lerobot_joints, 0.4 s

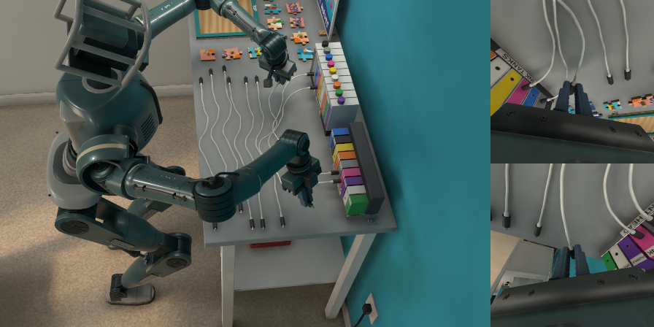R joints 115 35 -122 90 -89 78 -79, 554 -252 71, 22 -26 -94, 77 64 0, 11. L joints 103 34 -103 90 82 -90 106, 548 213 73, 22 26 -94, -78 63 0, 11. Torso joints 262. Base. Camera 260 -1014 1348, 9 57 -81, 99 -11 3
{"right_j1.pos": 115.3, "right_j2.pos": 35.1, "right_j3.pos": -121.9, "right_j4.pos": 89.8, "right_j5.pos": -89.1, "right_j6.pos": 77.6, "right_j7.pos": -78.8, "right_grip.pos": 10, "left_j1.pos": 103.3, "left_j2.pos": 34.3, "left_j3.pos": -103.2, "left_j4.pos": 90.0, "left_j5.pos": 81.7, "left_j6.pos": -89.6, "left_j7.pos": 105.8, "left_grip.pos": 10, "t1.pos": 261.6, "forward.pos": 0.0, "left.pos": 0.0, "turn_left.pos": 0.0}

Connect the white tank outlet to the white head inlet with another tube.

{"right_j1.pos": 112.7, "right_j2.pos": 36.4, "right_j3.pos": -119.6, "right_j4.pos": 85.8, "right_j5.pos": -90.0, "right_j6.pos": 70.1, "right_j7.pos": -105.9, "right_grip.pos": 0, "left_j1.pos": 102.9, "left_j2.pos": 29.2, "left_j3.pos": -103.1, "left_j4.pos": 86.5, "left_j5.pos": 81.5, "left_j6.pos": -82.0, "left_j7.pos": 86.4, "left_grip.pos": 0, "t1.pos": 261.8, "forward.pos": 0.0, "left.pos": 0.0, "turn_left.pos": 0.0}
